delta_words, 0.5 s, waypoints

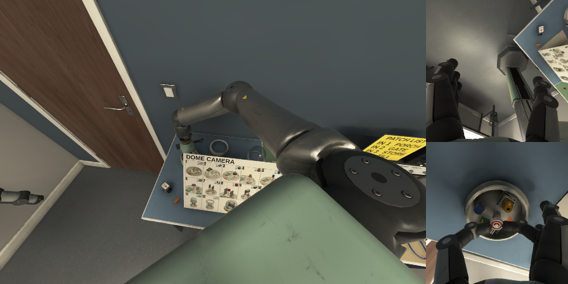R -144 726 477, 0 100 1, 38 1 -92, 16, tips 0 -18 127, 23 79 145, 0 16 129, -23 79 145. L -427 292 50, 0 100 0, 86 0 52, 126, tips 0 76 145, 23 -74 147, 0 -74 147, -23 -74 147. Base. Camera 759, 0 78 63, 100 0 0

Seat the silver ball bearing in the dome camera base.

R right 2 down 20 near 1 tipaway 0 close 15t500517491i500499500m500472483r500500500 L left 1 away 2 tipaway 0 B500500500
